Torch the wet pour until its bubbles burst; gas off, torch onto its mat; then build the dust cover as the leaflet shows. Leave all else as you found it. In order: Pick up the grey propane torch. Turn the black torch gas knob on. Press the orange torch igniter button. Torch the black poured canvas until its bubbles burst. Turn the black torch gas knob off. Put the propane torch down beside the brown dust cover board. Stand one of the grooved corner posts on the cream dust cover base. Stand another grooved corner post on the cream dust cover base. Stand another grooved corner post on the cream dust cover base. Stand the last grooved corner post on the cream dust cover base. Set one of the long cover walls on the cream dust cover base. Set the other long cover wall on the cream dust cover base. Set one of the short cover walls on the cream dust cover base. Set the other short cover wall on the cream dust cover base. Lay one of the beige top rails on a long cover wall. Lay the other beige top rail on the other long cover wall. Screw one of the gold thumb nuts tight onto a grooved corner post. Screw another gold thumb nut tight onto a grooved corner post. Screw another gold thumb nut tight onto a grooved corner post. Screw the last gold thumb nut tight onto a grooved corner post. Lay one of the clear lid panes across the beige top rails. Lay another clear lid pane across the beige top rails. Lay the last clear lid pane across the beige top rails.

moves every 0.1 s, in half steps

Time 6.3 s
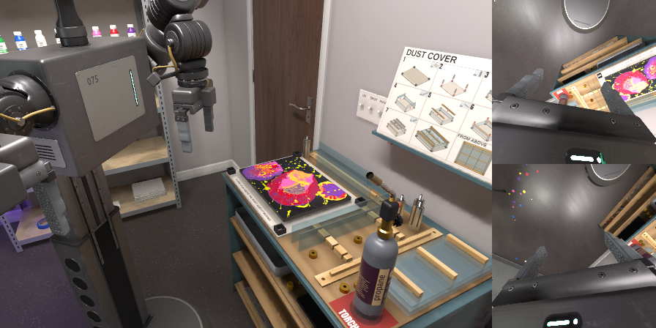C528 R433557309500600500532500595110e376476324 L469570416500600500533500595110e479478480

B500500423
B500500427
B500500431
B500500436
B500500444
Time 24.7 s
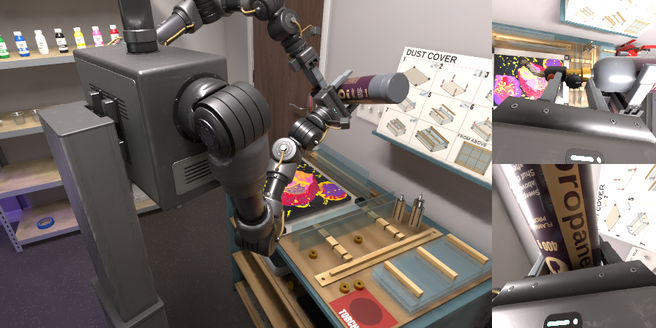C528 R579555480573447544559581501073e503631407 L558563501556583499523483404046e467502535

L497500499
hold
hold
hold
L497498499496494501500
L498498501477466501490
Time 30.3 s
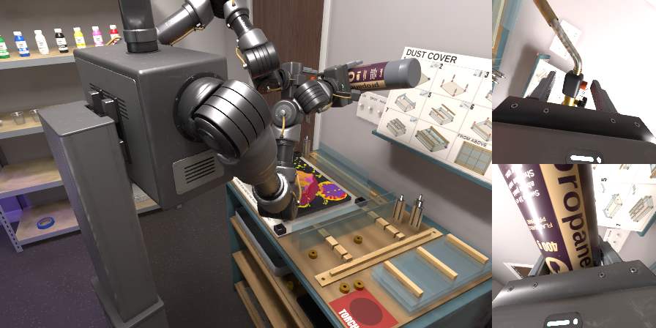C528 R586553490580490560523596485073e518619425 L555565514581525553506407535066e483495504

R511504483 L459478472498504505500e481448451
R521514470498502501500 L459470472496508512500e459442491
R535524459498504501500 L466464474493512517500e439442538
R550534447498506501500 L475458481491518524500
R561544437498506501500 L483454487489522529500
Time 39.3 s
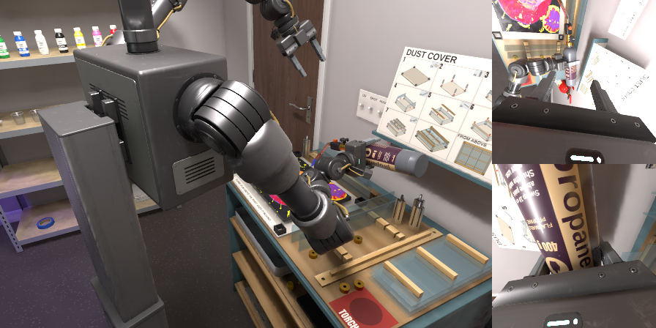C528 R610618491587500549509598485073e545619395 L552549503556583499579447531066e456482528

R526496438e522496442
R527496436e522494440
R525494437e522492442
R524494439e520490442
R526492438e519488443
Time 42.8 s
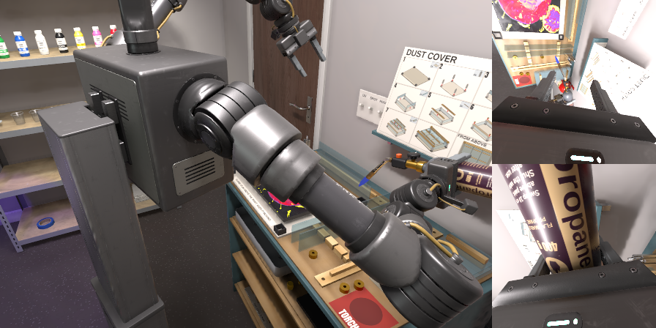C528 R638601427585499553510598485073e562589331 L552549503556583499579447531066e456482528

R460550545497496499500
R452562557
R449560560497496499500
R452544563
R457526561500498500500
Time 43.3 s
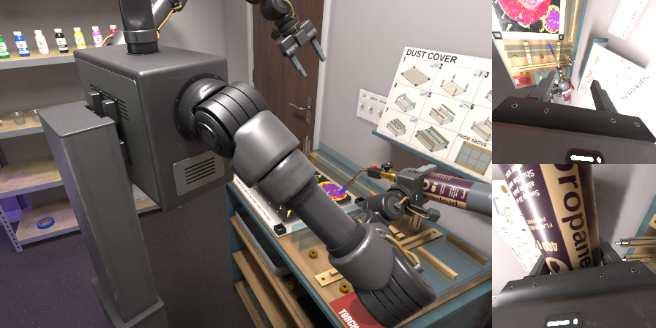C528 R627616441584499555511598485073e556605343 L552549503556583499579447531066e456482528

R464506561500498500500
R466500562e495524553
R470492561e495522554
R470494561e493522555
R470496561e492522556
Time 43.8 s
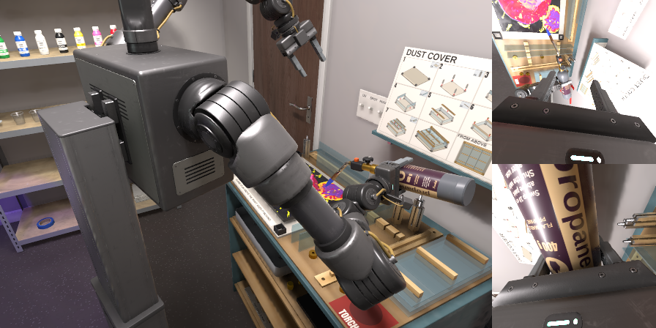C528 R619618458583499555510598486073e553613357 L552549503556583499579447531066e456482528

R470492561e490520558
R470494561e488518559
R470494561e486516560
R468494562e485516560
R468494562e485514562
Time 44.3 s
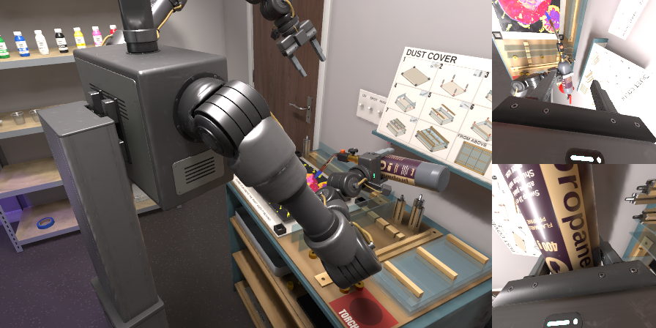C528 R611618474583499555510598486073e549618373 L552549503556583499579447531066e456482528

R470494561e485510562
R470496561e483508561
R468494562e483506561
R468494560e483504561
R468494560e481502561
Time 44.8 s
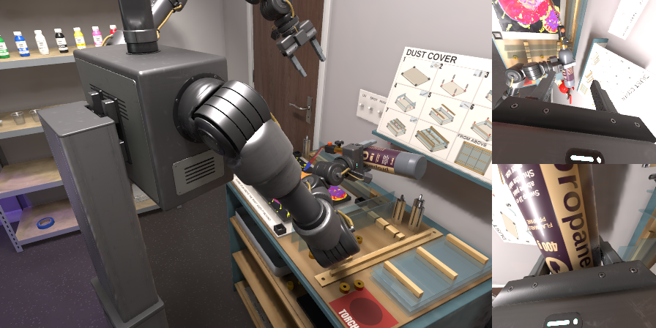C528 R604618490583499555510598486073e544621390 L552549503556583499579447531066e456482528

R470494561e479498562
R470494561e479496562
R469494559e478494560
R469494559e476494561
R470496561e474490562
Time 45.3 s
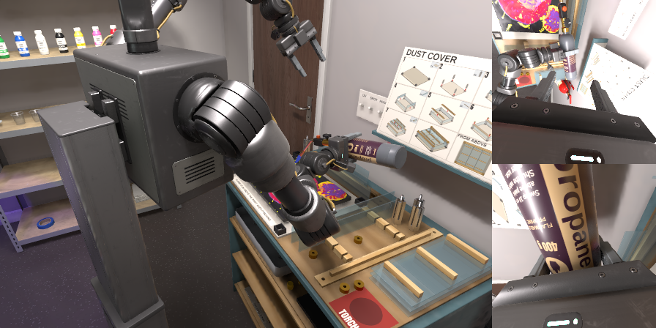C528 R597618506583499555510598486073e537620406 L552549503556583499579447531066e456482528

R470494561e474488562
R468494560e473484562
R469494559e472482560
R469494559e471480563
R467496558497498499500e469480557
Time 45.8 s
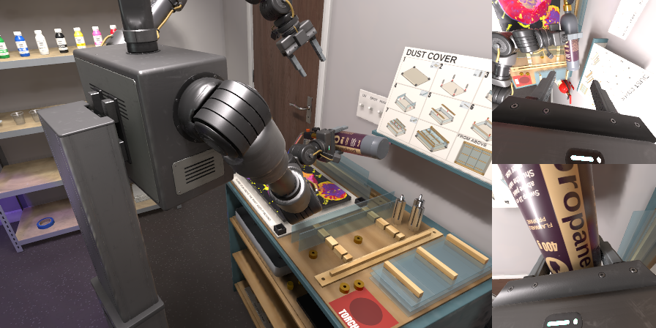C528 R589618523583499556510598486073e529616422 L552549503556583499579447531066e456482528

R463494553497496499500e472480550
R462494536497492499500e483492525
R462494513497490499500e496506495
R477494482497490499500e512518468
R495494460e527522449
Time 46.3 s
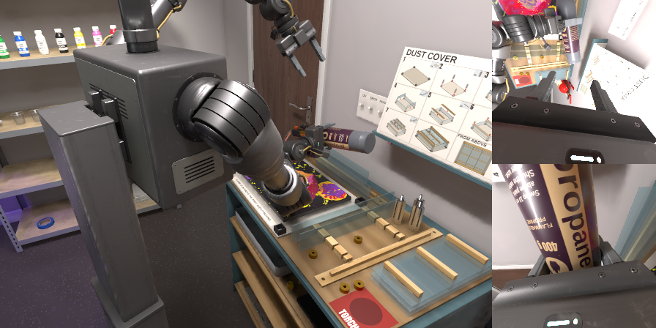C528 R581618530579499561511598486073e526615426 L552549504556583499579447531066e456481528

R512496443497496499500e534522438
R523494437e535520435
R529494435e536514437
R527494438e534512440
R526496438e530510439
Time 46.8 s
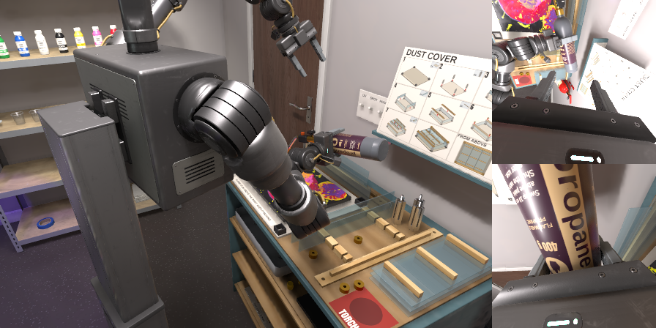C528 R586618515578500562511598486073e534620409 L552549503556583499579447531066e456482528

R527494436e530508439
R527494436e530504439
R527496438e528502440
R526494438499500498500e526498440
R525494437e526496438
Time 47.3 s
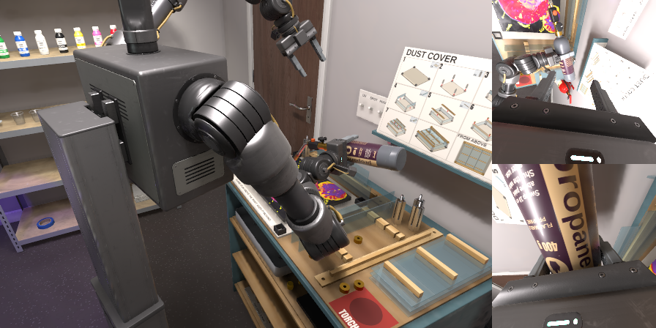C528 R594618498578500562511598487073e542622393 L552549503556583499579447531066e456482528

R526494438e524494439
R527494438e524492439
R527494438e522490440
R526496438e522488440
R526496438e522486440
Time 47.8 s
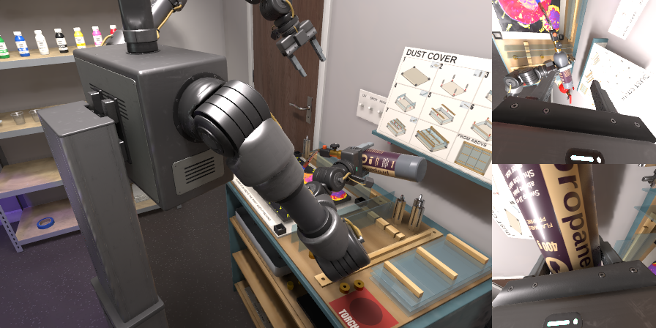C528 R601618482578499562511599487073e547620376 L552549503556583499579447531066e456482528

R525496437e519484439
R526492438e519480439
R527492438e518478441
R526494438e516476442
R526496438e516474442
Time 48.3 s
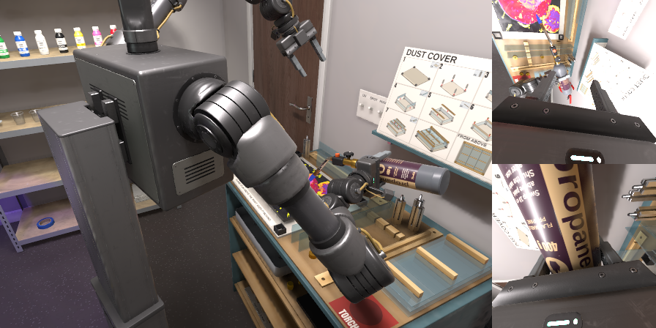C528 R608618466578499562511599487073e552615360 L552549503556583499579447531066e456482528

R525496437e515472444
R525494437e513472445
R526492438e512470447
R526494438e512468447
R526490438e512462449
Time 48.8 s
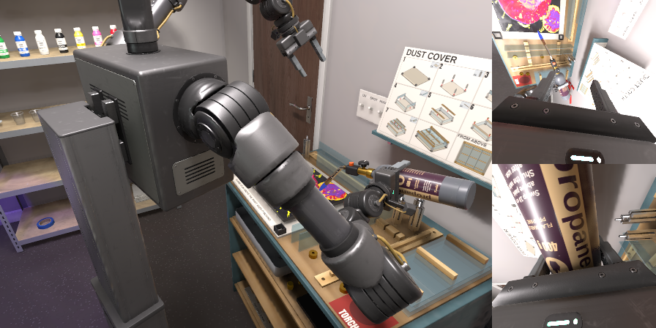C528 R616618449578499562511599487073e555607345 L552549503556583499579447531066e456482528

R526484438497500497500e514458449
R527464438e519446443
R529446437497498497500e522432440
R529428442497496497500
R526424447
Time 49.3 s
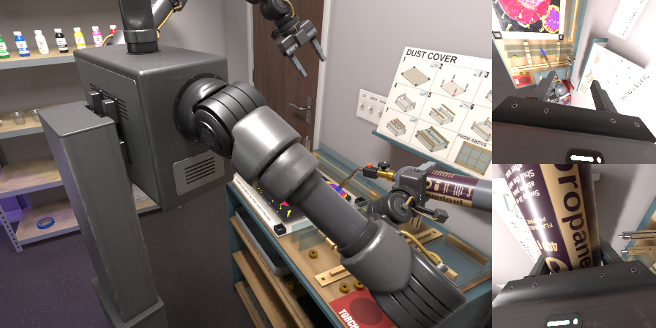C528 R624608433577499564512598487073e559591330 L552549503556583499579447531066e456482528

R520436459497498499500
R512454473497498499500
R504474488
R501486496497500497500
hold
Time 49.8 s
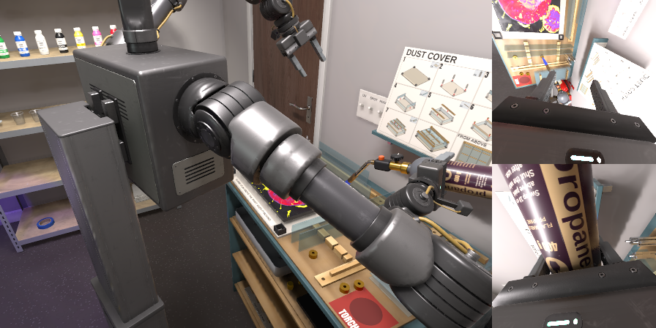C528 R627599427576499565512598487073e562581323 L552549503556583499579447531066e456482528

hold
R489504506
R480518515497498499500
R464538531
R453552543499496498500
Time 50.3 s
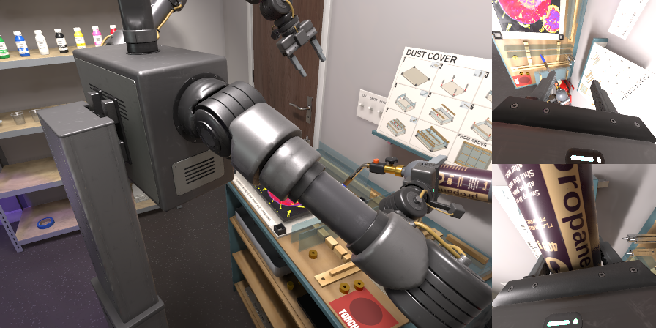C528 R624604430575499566512598487073e560586325 L552549503556583499579447531066e456482528

R444562553
R445558557497496499500
R451542561498496501500
R457522561e490546550
R464506561e494538551
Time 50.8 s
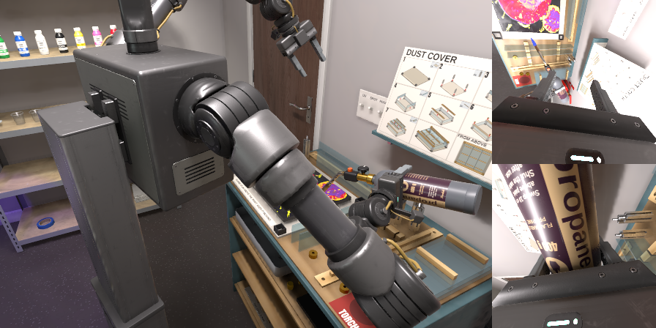C528 R612617445574499568512598488073e555603338 L552549503556583499579447531066e456482528

R468498560e494534551
R468494562e493532553
R468494562e492532556
R470494561e492530556
R470494561e490528558
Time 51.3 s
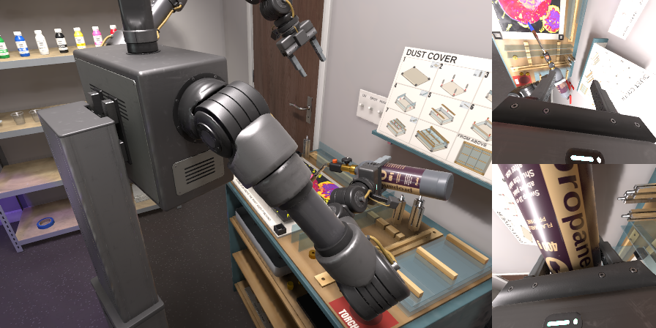C528 R604618461574499568512598488073e552612352 L552549503556583499579447531066e456482528

R470496561e488526559
R468494562e486524560
R468496562e485522560
R470494561e485520560
R470494561e485516560
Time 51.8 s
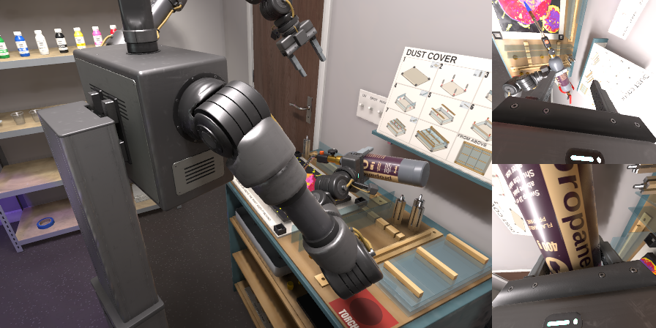C528 R597618477574499568512598488073e548619368 L552549503556583499579447531066e456482528

R469494559e483514561
R468494562e481512563
R468496562e481512561
R470494561e481508561
R470494561e481506561
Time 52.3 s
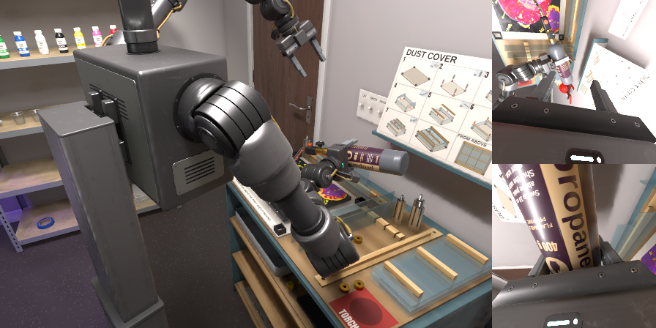C528 R589618494573499568512599488073e542622384 L552549503556583499579447531066e456482528

R469496559e479502562
R469496559e478500560
R469494559e478498560
R469496559e476498561
R469494559e474494562
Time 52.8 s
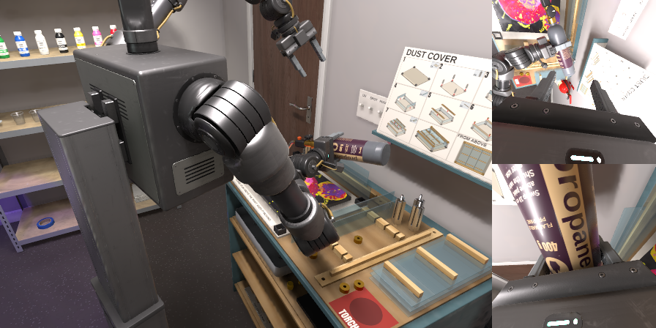C528 R582618510574499568512598488073e536623401 L552549503556583499579447531066e456482528

R470494561e474490562
R469494559e474488560
R469494559e472486560
R466496556497498499500e473486556
R463494553497496499500e476488546
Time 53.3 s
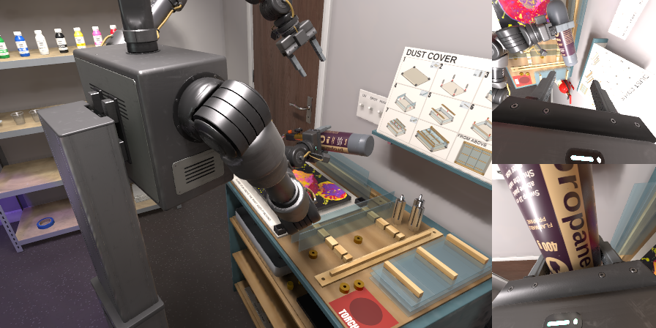C528 R575618526573499568512599488073e528620417 L552549503556583499579447531066e456482528

R459494535497492499500e483494525
R458494514499490498500e496502499
R473496484499490498500
R493496460497492497500
R512494443
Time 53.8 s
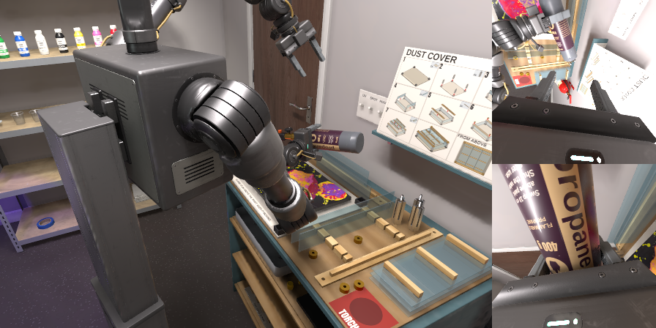C528 R567618527568499573513598488073e528621415 L552549504556583499579447531066e456482528

R524494439
R527496438499500498500
R527494438
R527494436
R527494436
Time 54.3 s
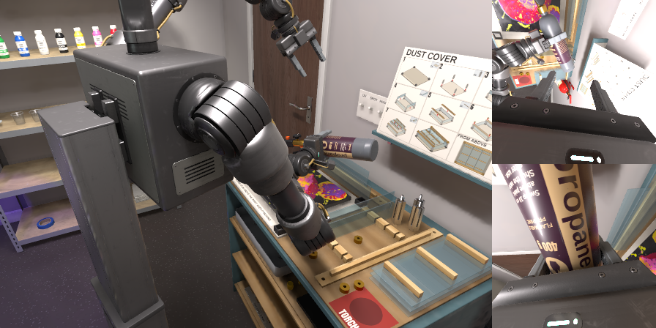C528 R574618511567499574513598488073e535624398 L552549503556583499579447531066e456482528

R527494436
R527496436
R527494438e530492439
R526496440e528488440
R526496440e526488440
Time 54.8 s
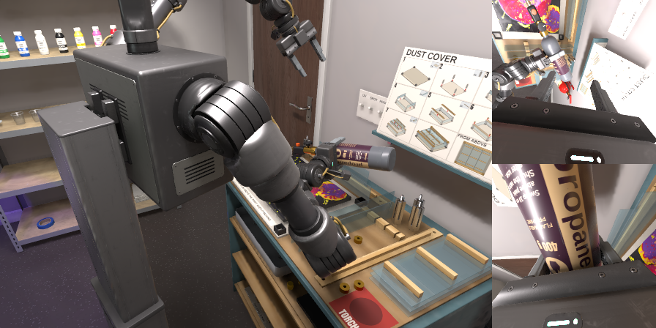C528 R581618495567499574513598489073e542623382 L552549503556583499579447531066e456482528

R526496438e524486439
R527494438e524484439
R527494438e522482440
R526494438e522480440
R526494438e520478440
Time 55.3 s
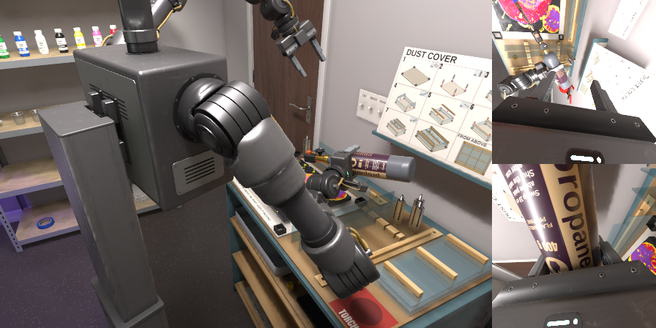C528 R589618479567499574513598489073e548619365 L552549503556583499579447531066e456482528

R526496438e517474439
R526494438e518472441
R526496438e516470442
R526494438e515468444
R526494438e515466444
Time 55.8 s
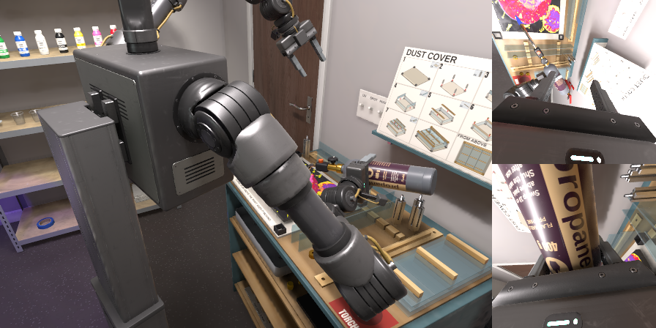C528 R596618463567499574513598489073e552611349 L552549503556583499579447531066e456482528

R526496438e513464445
R526494438e512462447
R527492438e512460447
R526490438e510458450
R526482440e513452451
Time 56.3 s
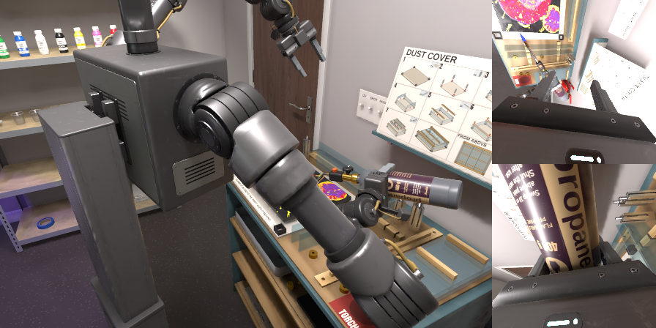C528 R603618446567499574513598489073e555601335 L552549503556583499579447531066e456482528

R529462442497498499500e519438449
R531442443e522424446
R532426445497496497500e523414450
R528424452497496497500e521414455
R522438465499496496500e514432468
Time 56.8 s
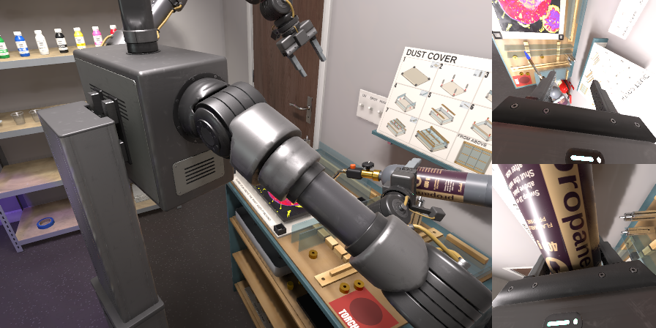C528 R612604432565500576513599489073e560582321 L552549503556583499579447531066e456482528

R514456478e508454480
R505478490e504478492
Re502492499
hold
hold
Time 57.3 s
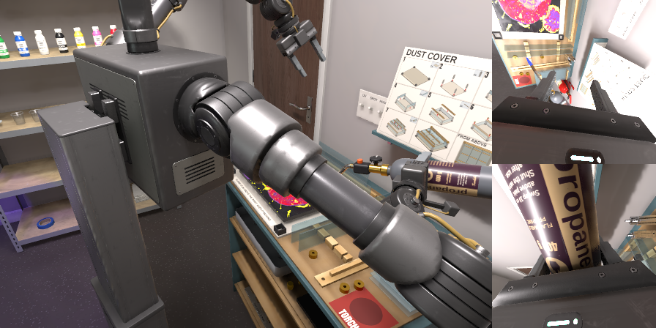C528 R614599429565499576514599490073e561576319 L552549503556583499579447531066e456481528

R489504506
R480516515
R465536527497498499500
R452550538497496499500
R442560547497494499500
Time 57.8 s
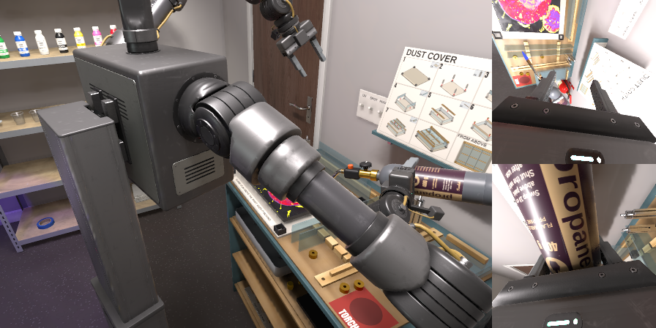C528 R608607434564499577514598489073e559585322 L552549503556583499579447531066e456482528

R440558552
R447544554499496498500
R455526555e488554544
R463510559e493544547
R468498560e493540549
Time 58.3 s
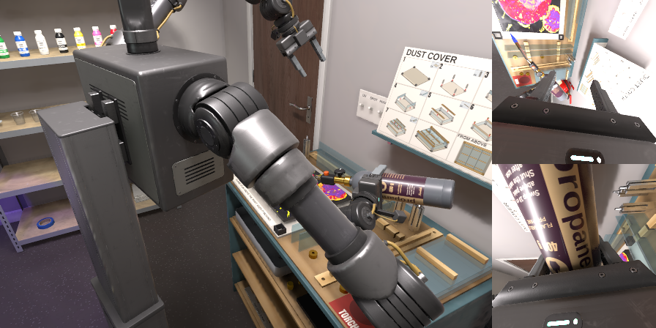C528 R596618448562499579515598490073e554602334 L552549503556583499579447531066e456482528

R469496559e494536551
R469494559e494536551
R469494559e491534554
R471494558e489532554
R470494561e488532557
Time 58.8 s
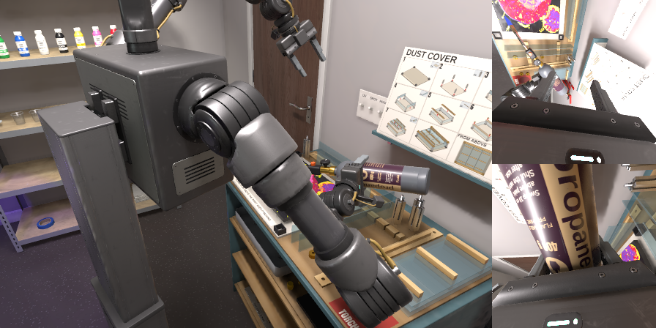C528 R589618464562499579515598490073e551612348 L552549503556583499579447531066e456481528

R469496559e488530559
R469496559e486528560
R471494558e486524560
R471494558e485522560
R471494558e483520561
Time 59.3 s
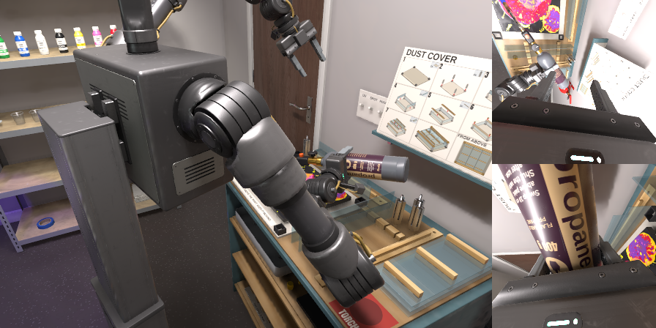C528 R581618480562499579515598490073e547619364 L552549503556583499579447531066e456482528

R469496559e481518561
R469494559e481516563
R469494559e481514563
R469496559e481512561
R471496558e479510562
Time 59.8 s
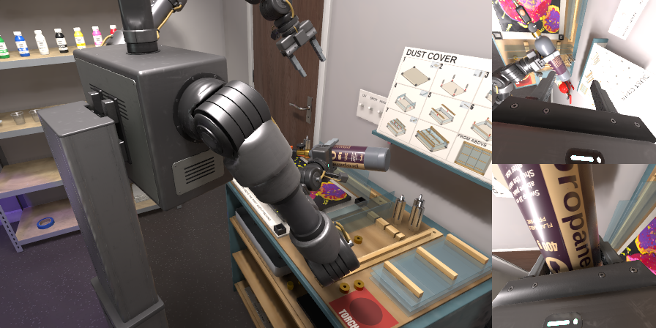C528 R574618496562499579514598490073e541624380 L552549503556583499579447531066e456482528

R471494558e479506562
R471496558e476504561
R469494559e476502561
R469494557e476500561
R469494557e476496561
